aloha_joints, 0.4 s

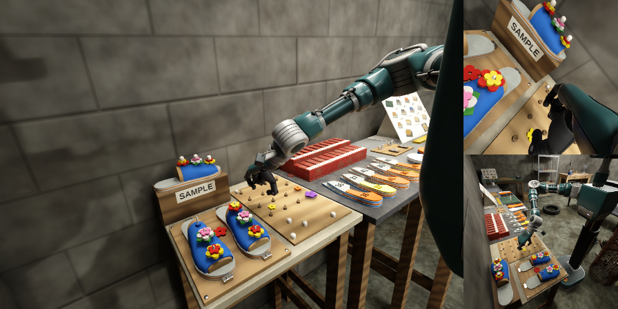R joints 92 32 -115 105 43 -54 77, 562 -26 78, 3 -7 -100, 95 30 1, 29, tips 15 16 107, 16 77 108, 6 44 72, -10 41 62, -21 39 57. Torso joints 724. Base. Camera 39 289 419, 87 -38 -32, -42 -90 -10
[1.601, 0.561, -2.012, 1.839, 0.747, -0.951, 1.337, 0.30, 0.015, 0.016, 0.107, 0.016, 0.077, 0.108, 0.006, 0.044, 0.072, -0.010, 0.041, 0.062, -0.021, 0.039, 0.057, 0.724, 0.000, 0.000, 0.000]

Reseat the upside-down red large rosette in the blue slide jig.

[1.649, 0.234, -1.955, 1.715, 0.844, -1.202, 1.426, 0.31, 0.015, 0.016, 0.107, 0.016, 0.077, 0.107, 0.006, 0.044, 0.074, -0.010, 0.041, 0.065, -0.021, 0.039, 0.059, 0.719, 0.000, 0.000, 0.000]
